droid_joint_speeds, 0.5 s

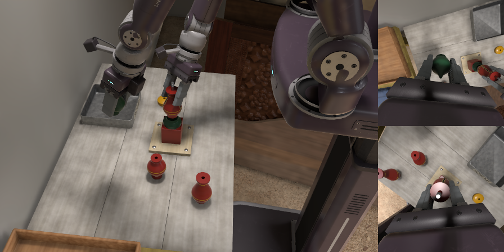R joints -18 10 87 64 96 13 53, 404 -28 178, 25 31 -92, 78 -62 0, 40. L joints -4 23 36 93 1 10 162, 506 157 288, 32 -3 -95, -34 -94 -9, 40. Torso joints 842. Base. Camera 240 806 889, 9 -71 -70, -99 -17 4

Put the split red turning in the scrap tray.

[0.00, -0.19, -0.90, 1.00, -0.42, 0.00, 0.43, 0.99, 0.00, 0.00, 0.00, 0.00, 0.00, 0.00, 0.00, 0.68, 0.000, 0.000, 0.000, 0.000]
